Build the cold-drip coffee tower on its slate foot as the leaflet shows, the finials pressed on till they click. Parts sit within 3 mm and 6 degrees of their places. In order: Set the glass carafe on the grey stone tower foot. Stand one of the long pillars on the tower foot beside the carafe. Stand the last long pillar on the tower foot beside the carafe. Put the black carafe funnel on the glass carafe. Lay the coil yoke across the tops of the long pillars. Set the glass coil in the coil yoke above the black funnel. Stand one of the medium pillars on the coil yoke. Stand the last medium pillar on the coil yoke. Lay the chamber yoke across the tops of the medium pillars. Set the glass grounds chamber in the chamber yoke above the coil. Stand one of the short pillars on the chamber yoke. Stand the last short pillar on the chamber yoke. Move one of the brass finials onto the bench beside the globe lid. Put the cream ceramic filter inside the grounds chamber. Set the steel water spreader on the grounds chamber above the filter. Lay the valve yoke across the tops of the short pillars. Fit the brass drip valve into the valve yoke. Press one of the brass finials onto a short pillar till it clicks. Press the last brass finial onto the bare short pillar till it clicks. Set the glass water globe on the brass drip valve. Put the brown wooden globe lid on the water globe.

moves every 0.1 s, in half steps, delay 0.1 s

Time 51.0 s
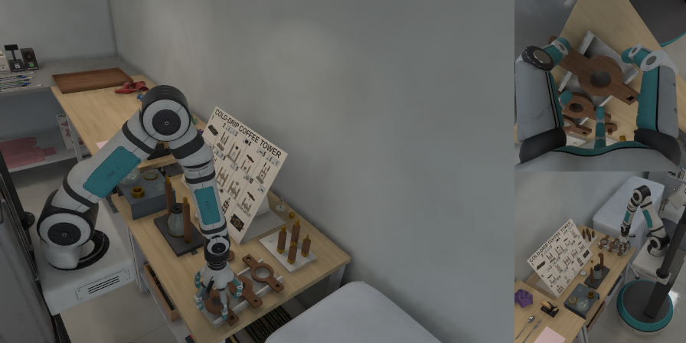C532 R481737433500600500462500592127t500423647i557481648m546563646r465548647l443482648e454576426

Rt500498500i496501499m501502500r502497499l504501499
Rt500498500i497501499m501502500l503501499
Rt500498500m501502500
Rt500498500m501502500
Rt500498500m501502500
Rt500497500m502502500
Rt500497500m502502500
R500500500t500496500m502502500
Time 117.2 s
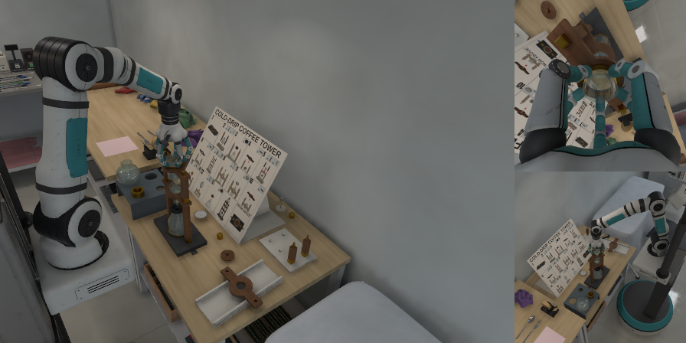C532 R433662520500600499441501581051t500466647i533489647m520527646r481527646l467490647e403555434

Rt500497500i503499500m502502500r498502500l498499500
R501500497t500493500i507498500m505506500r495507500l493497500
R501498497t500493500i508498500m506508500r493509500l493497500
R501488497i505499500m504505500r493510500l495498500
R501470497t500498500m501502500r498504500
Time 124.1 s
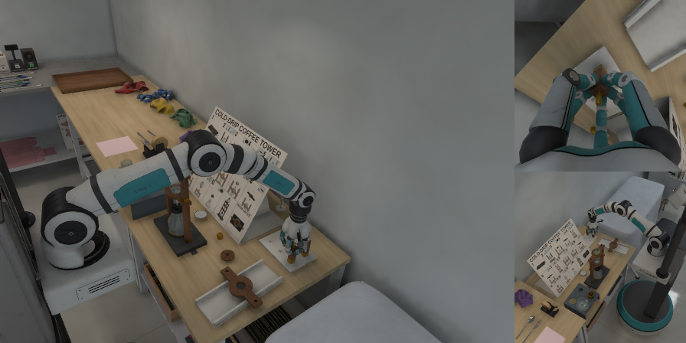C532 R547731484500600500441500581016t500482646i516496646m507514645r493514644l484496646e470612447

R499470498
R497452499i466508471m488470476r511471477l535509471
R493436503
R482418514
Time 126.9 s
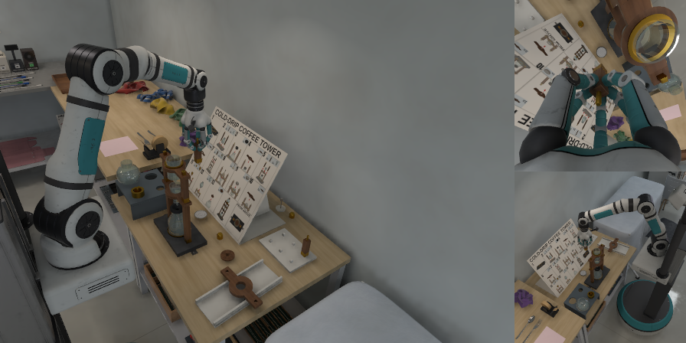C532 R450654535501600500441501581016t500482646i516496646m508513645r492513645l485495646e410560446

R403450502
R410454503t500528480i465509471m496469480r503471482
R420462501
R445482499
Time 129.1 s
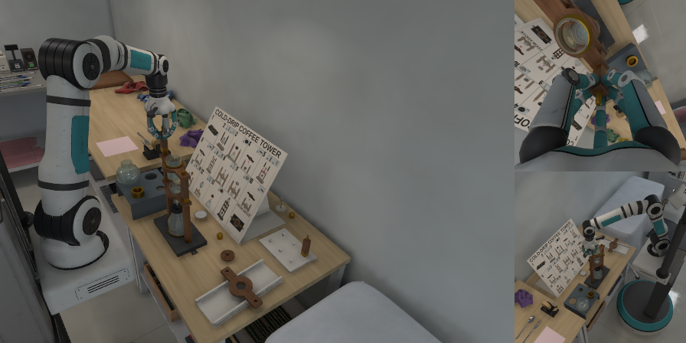C532 R421646537502600497444503583017t500482646i516495646m508513645r492513645l485495646e401557441

R500516496
R498514496t500529479m499470482r500471484l536508469
hold
hold
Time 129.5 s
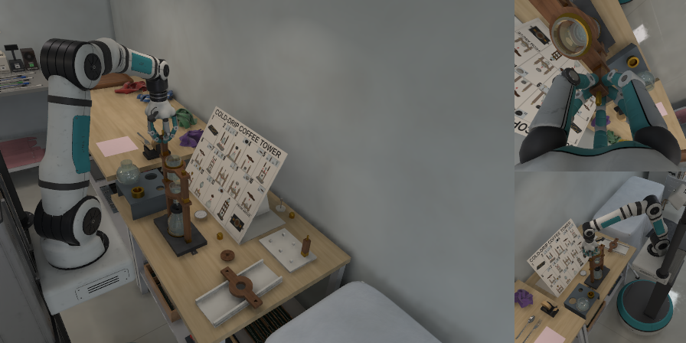C532 R421650537502600497444503583017t500482646i516495646m508513645r492513645l485495646e401558442

R500498496
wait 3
R499500498t500516491i480504488m499484492r500485493l521504487
R499502498t500499500i499500500m500499500r500499500l501500500
R498500496i501500500m501500500r499500500l499500500
R500500496m501500500r499501500
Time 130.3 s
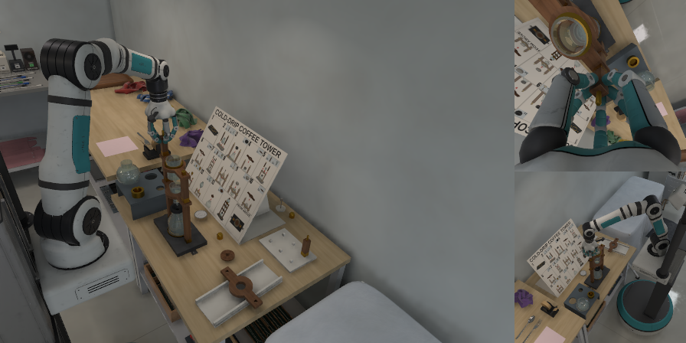C532 R421650537502600498444503583019t500480646i517495646m508514646r492514645l483495646e401558442

R501500497t500500499i500500499m501500499l500500499
Ri500500499m501501499l500500499
Rt500496500i504498500m504504500r496504500l496498500
R498496496t500490500i510496500m509509501r491509501l490496500
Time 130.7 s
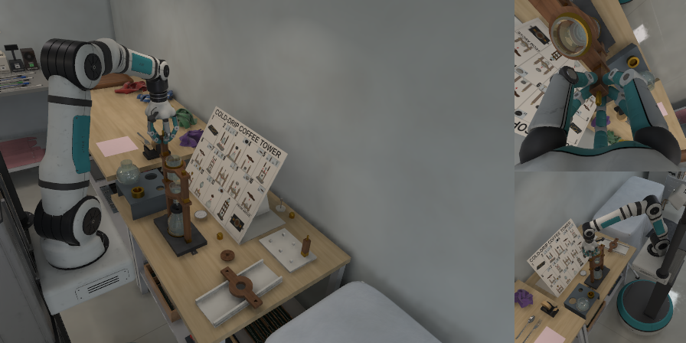C532 R421650537502600497444503583022t500479646i518495646m509515645r492515645l482495646e401558442

R498486496t500486500i514495500m511511501r488512501l486495500
R498470496t500490500m508510501r491510501
R501442497i507498501r495506501
R505418496t500499501m502503501l497499501
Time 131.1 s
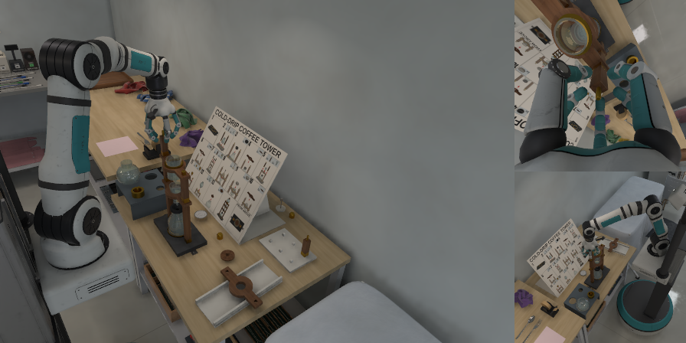C532 R421646537502600497444503583050t500466646i531490646m519526646r481526646l469490646e401557442

R521412489
R542424482
R568468476
R585518470
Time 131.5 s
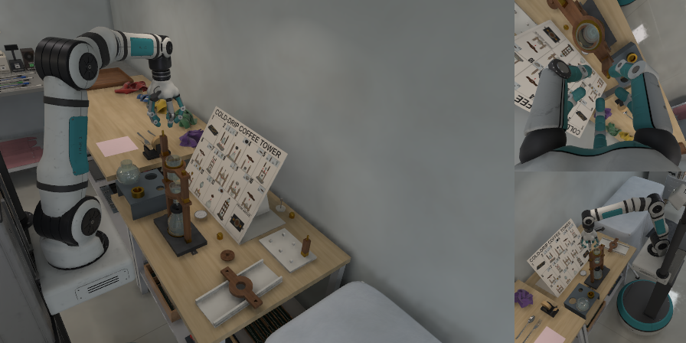C532 R428630535502600498444503583053t500466647i533490647m520528647r480528647l467489647e401556438

R591550470
R591556470
R591556468
R588556467502500499500
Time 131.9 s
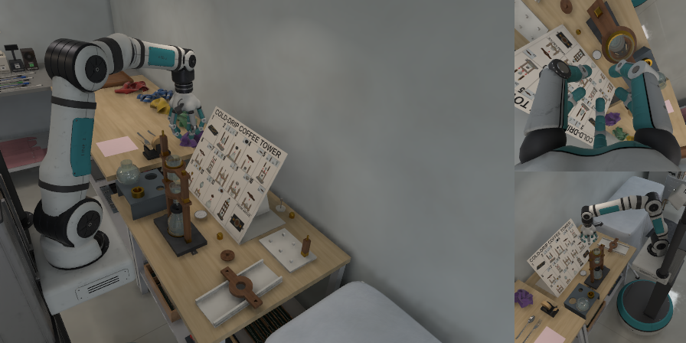C532 R447640529501600497444503583053t500466647i533490647m520528647r480528647l467489647e406557438

R588558467
R589556469
R589556469
R589556469
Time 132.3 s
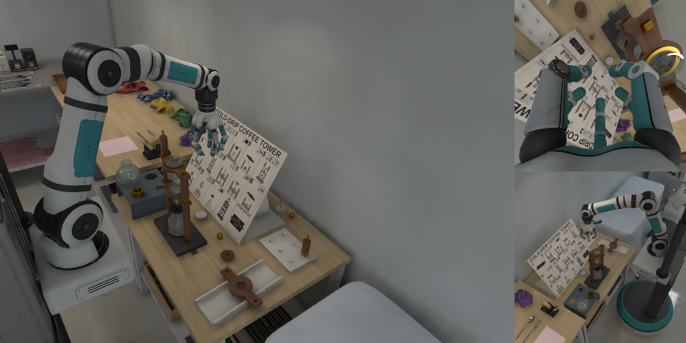C532 R467653523501600498444502583053t500466647i533490647m520528647r480528647l468489647e413559441

R589556469502498499500
R589554469
R586554468
R587556470
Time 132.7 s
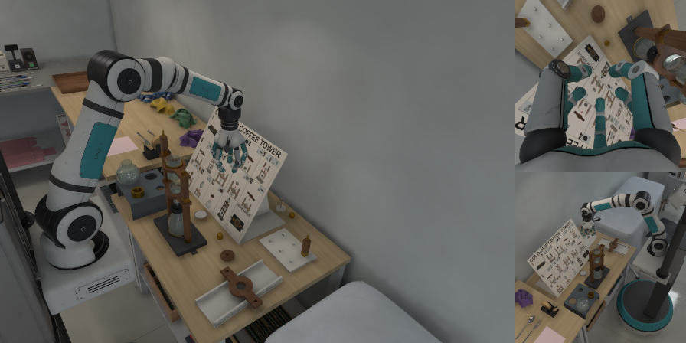C532 R486665517500600499443501582053t500466647i533490647m520528647r480528647l468489647e423564445

R589556469
R589556469
R588556467
R587556470502500499500
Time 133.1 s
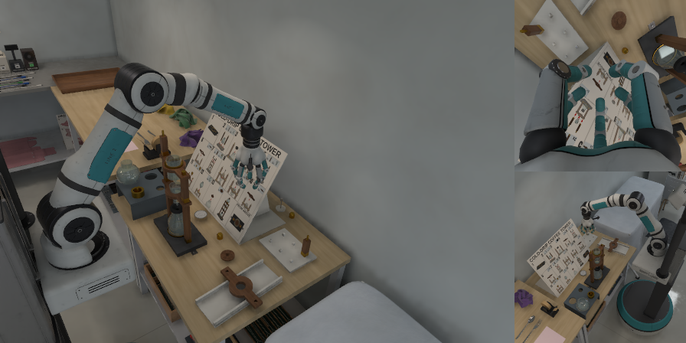C532 R505678511500600499443501582053t500466647i533490647m520528647r480528647l468489647e435571449

R587556470
R589556469
R589556469
R589556469
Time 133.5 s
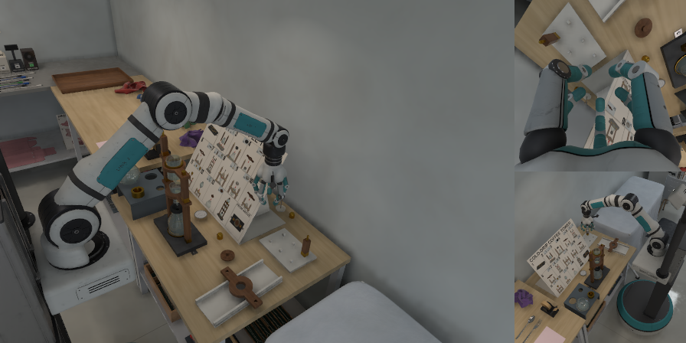C532 R525690505500600499443501582053t500466647i533490647m520528647r480528647l468489647e448582451

R587556470502498499500
R587556470
R587554470
R587554470
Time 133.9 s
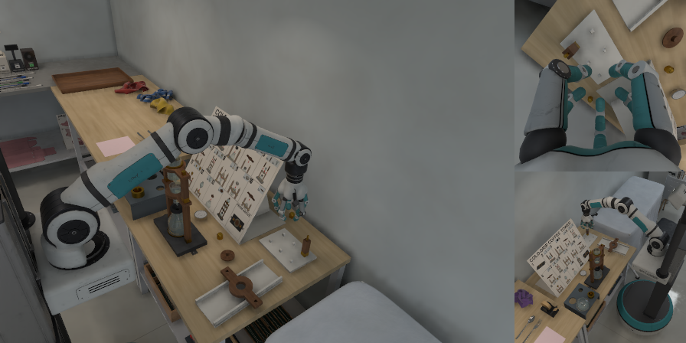C532 R544703499500600500442500582053t500466647i533490647m520528647r480528647l468489647e461598451

R577552472
R566546476
R545536483
R520530491
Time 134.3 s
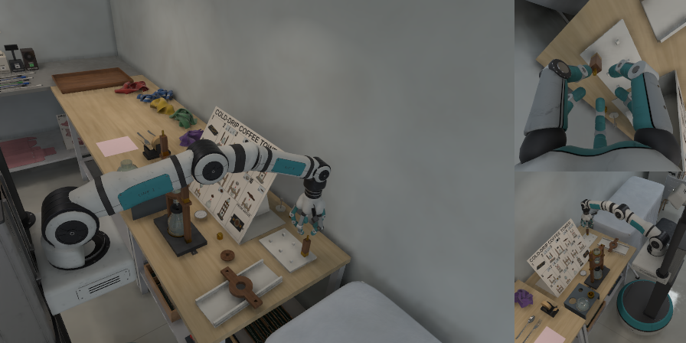C532 R560714494500600500442500582053t500466647i533490647m520528647r480528647l468489647e472620450

R506516498
hold
R499498498
hold
Rt500502500i498500500m499499500r501499500l502501500
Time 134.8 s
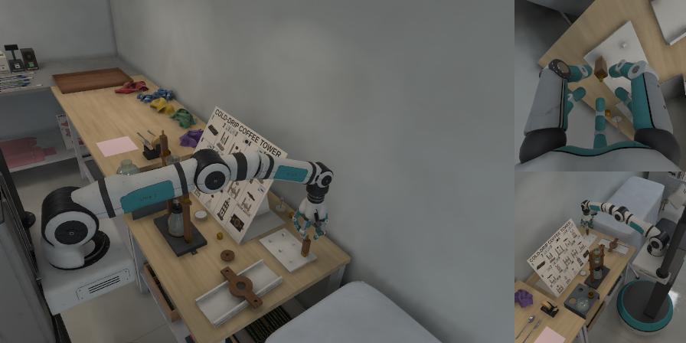C532 R562717494500600500442500582053t500466647i533490647m520528647r480528647l468489647e473628450

R497508499t500505500i495501500m497496500r503496500l505502500
R496520500t500508500i492502500m495493500r505493500l508503500
R496542500t500510500i490503500m494491500r506491500l510503500
R497560499t500511500i489504500m493490500r507490500l511503500
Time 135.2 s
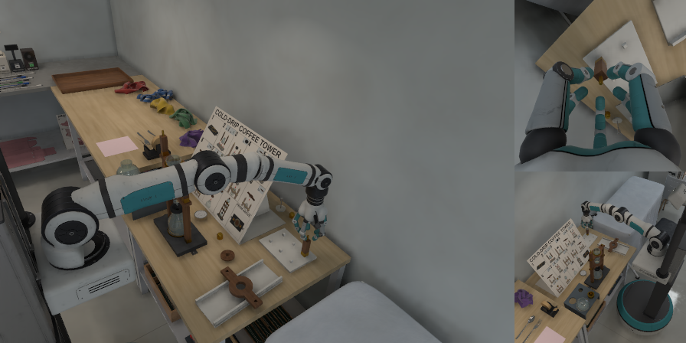C532 R562720494500600500442500582042t500472647i527491647m517524647r483523647l473491647e473629450

R497558499t500509499
R499538498t500507496i490503495m494492495r506492495l510503495
R498516496t500516492i478507487m486481487r514482487l522507487
R497506497t500524485i468510476m481473476r520473476l532510476
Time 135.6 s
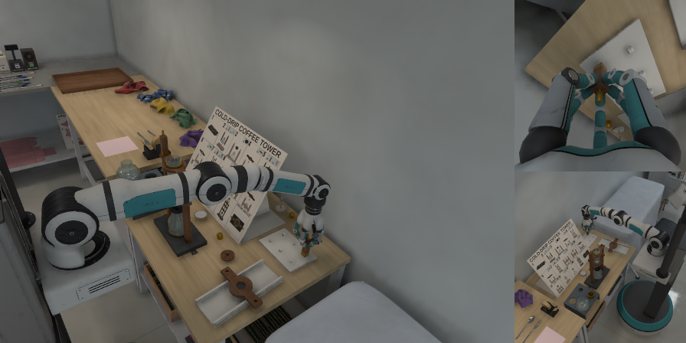C532 R562731494500600500442500582022t500481645i518494646m510515646r489515646l483494645e474638450

Rt500526483i467511474m481471474r519471474l533511474
Rm484472476r515472476
Ri467509475r514472477l532509475
Rm485472477r513472477
Rm486472477r513471477
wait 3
Ri467509474m487471477r511471477l532509474
hold
R498490496
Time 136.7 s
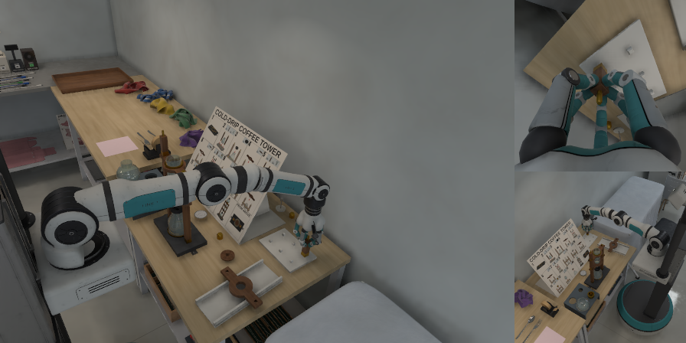C532 R561731494500600500442500582016t500483645i516496645m507514644r494514644l485495644e474638450

R498478496
R493456499m489471478r510470478l533509474
R485442500
R468438503
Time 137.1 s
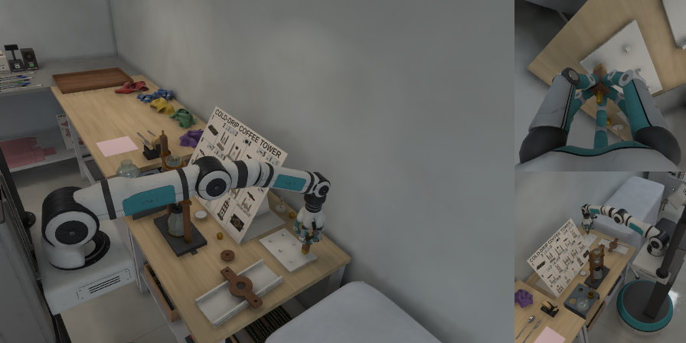C532 R561725494500600500442500582016t500482645i516495645m507514644r493514644l485495644e474633450

R447446503
R432446505t500526482i467510474m490471478r509470478l533510473
R422442505
R414438506
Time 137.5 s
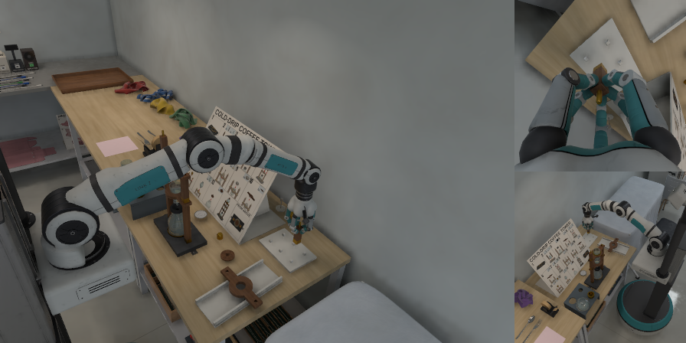C532 R549714495501600500442500582016t500482645i516496645m507514644r493514644l485495645e468611450

R409434506m491470479r507470479
R409434506
R409436506
R410436508
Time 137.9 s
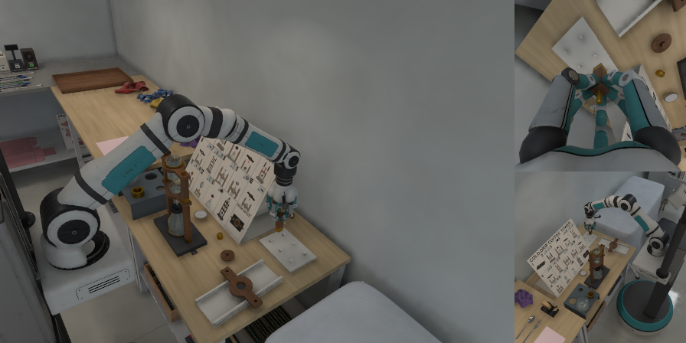C532 R530700497501600500442500582016t500482645i516496645m507514644r493514644l485495645e456589449

R410434508
R411434505i467510473m492470479r506469479l533510472
R411436505
R411436505
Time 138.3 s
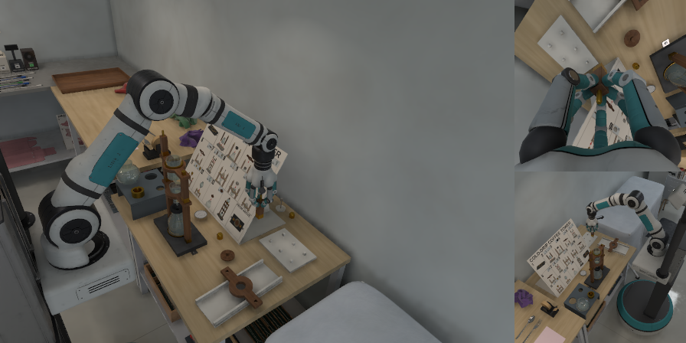C532 R511687498501600500442501582016t500482645i516496645m507514645r493513644l485495645e442574446

R412434507m493470479r505469479
R410434508
R412434507
R411434505t500527481m494470479r504469480l534511472
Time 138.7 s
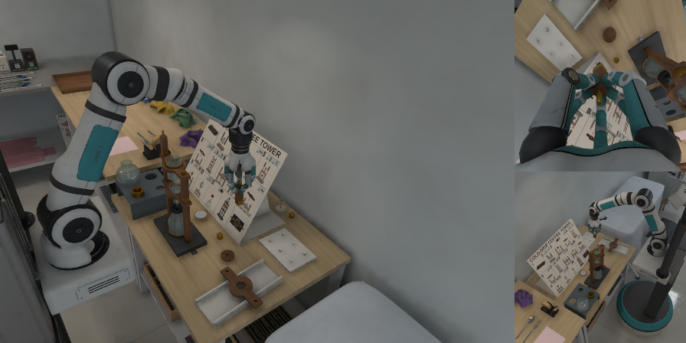C532 R492673500501600500442501582016t500482645i516496645m507514645r493513644l485495645e427563440

R411434505499498503500
R412436507m495470480
R412436507501500502500
R412434507
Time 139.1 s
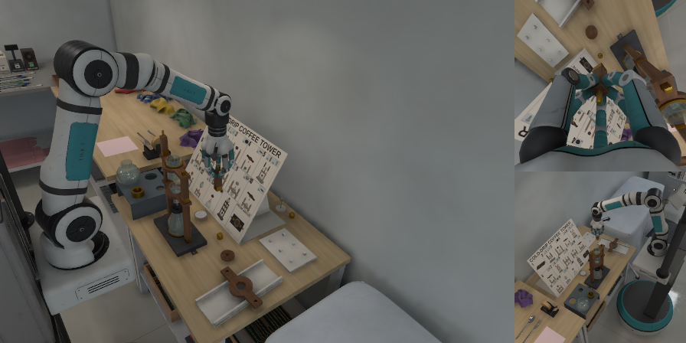C532 R473660502501600500442501581016t500482645i516496645m508514645r492513644l485495645e413556432

R411434505m496469480r503469480l534511471
R414436506
R420440506
R431450506m497469480r502469480
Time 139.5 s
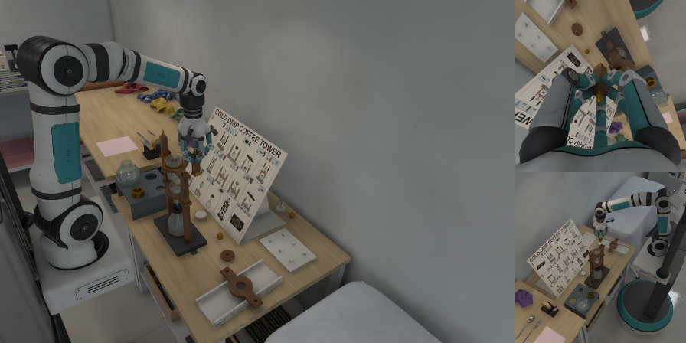C532 R454646503501600500442500581016t500482645i516495645m508513645r492513644l485495645e402553422

R453478502
R476502499
R491506499r501468481
hold
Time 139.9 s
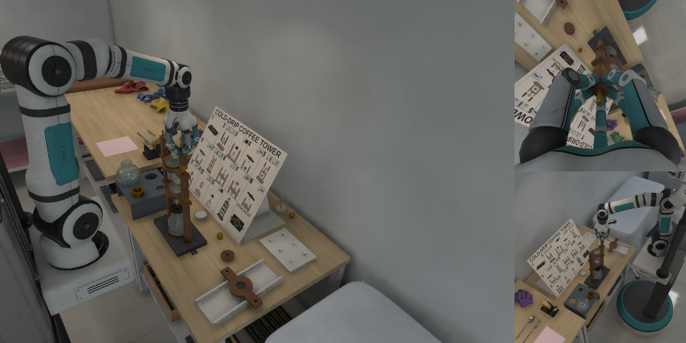C532 R445643504500600500442500581016t500482645i516495645m508513645r492513644l485495645e398552417

R501498497
Rm498469481r501468481
hold
hold
R499502498
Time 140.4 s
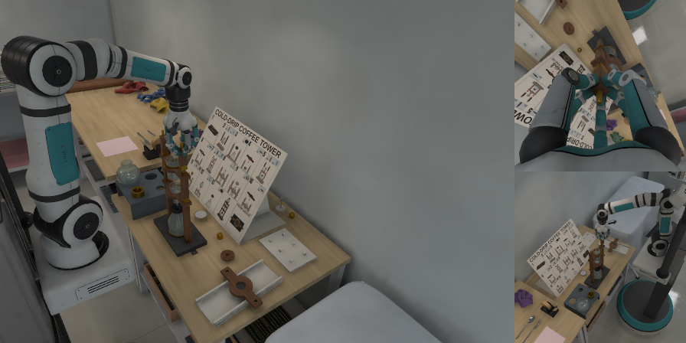C532 R445643504500600500442500581017t500482645i516495645m508513645r492513645l485495645e398552418

R500510500497502499500
R500518500
R500520500t500528480i466510472m499469481r500469481
R499520498
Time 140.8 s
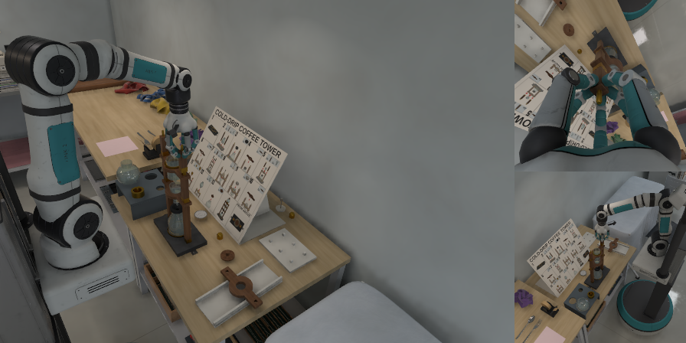C532 R445646504501600499443501582017t500482645i516495645m508513645r492513645l485495645e399552419

R499518498
R498512496
R501504497
hold
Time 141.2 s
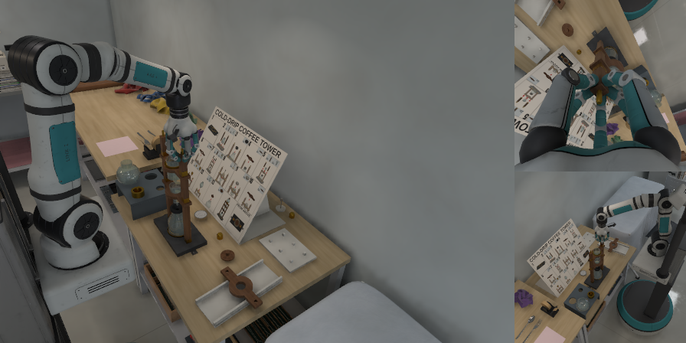C532 R445649504501600499443501582017t500482645i516495645m508513645r492513645l485495645e399552420

Rl535510471
Rt500527481i467509474m498470482r502470482l533509472
R499502498t500514492i483505489m498485492r501485492l518505489
R499504498t500499500i499500500m499500500r500499500l500501500
Ri501500500m501500500r499500500l499500500
R500502496m501500500r499500500
Rt500500499m501500500r499500500
R501500497t500499500i501500500m502501500r498501500l500500499
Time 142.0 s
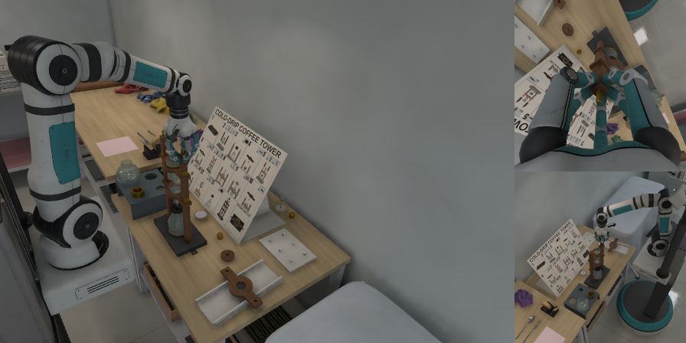C532 R445649504501600499443501582020t500480646i518495645m508515645r492515645l482495645e400552420

Rt500495500i505498500m505505500r495505500l495498500
Rt500492500i508496500m508508500r492508500l491497500
R500490496t500493500i508496500m507507501r493507501l491497501
R498476496t500497501i505498501m504504501l494498501
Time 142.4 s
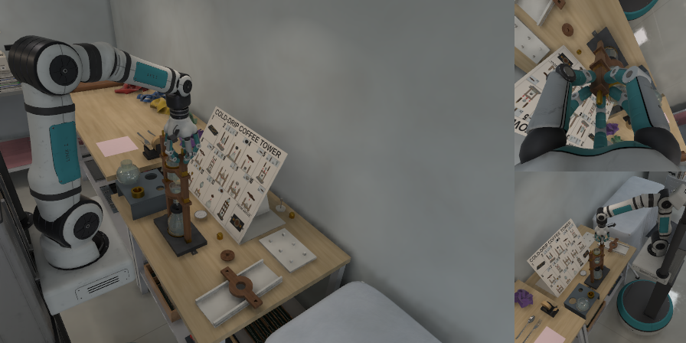C532 R445650504501600499443501582034t500474646i523493645m514520645r487520645l477493645e400552420

R499452498l498499501
R501426497r499500501
R523428497500504500500
R553456497500510500500
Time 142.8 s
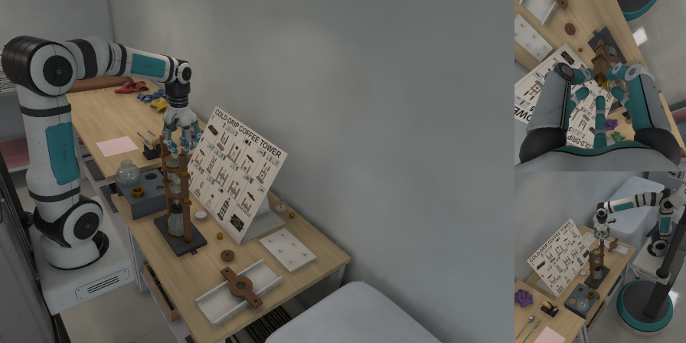C532 R445638504501600499443501582040t500472647i527491646m516523646r484523646l474492646e398552418

R575496498500518500500
R578526499500530500500
R574540499500538500500
R569542499502538499500
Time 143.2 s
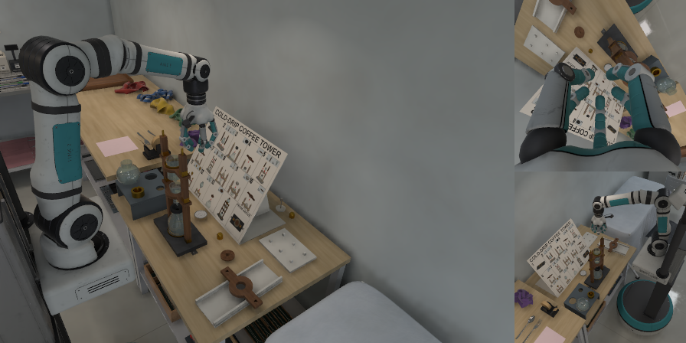C532 R460639505500600499458501591040t500472647i527491646m516523646r483523647l474492646e403553423

R565542499501538497500
R565540499501540497500
R565540499502540499500
R566540498502538499500
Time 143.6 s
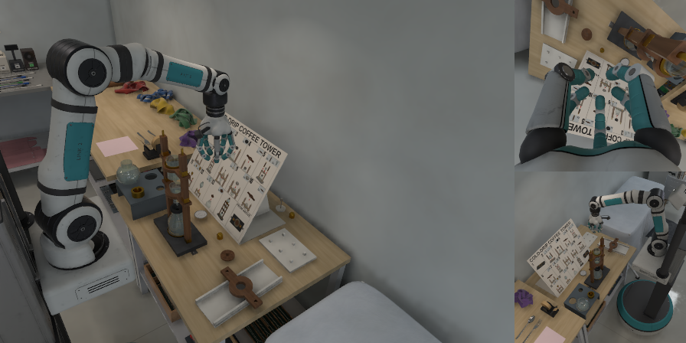C532 R475648505500600499486501599040t500472647i527491646m516523646r483522647l474492646e411555430

R566540498500538500500
R565540499500538500500
R565540499501538497500
R564538497501538497500
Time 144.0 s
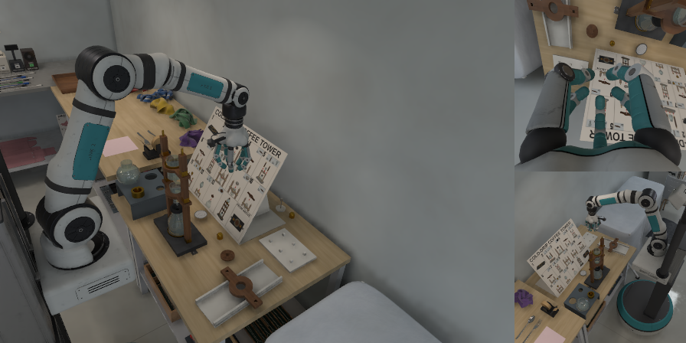C532 R489657506500600499514501599040t500472647i527491646m516523646r483522647l474492646e420560437

R564538497502538499500
R565540499502538499500
R566540498502540499500
R566540498500540500500
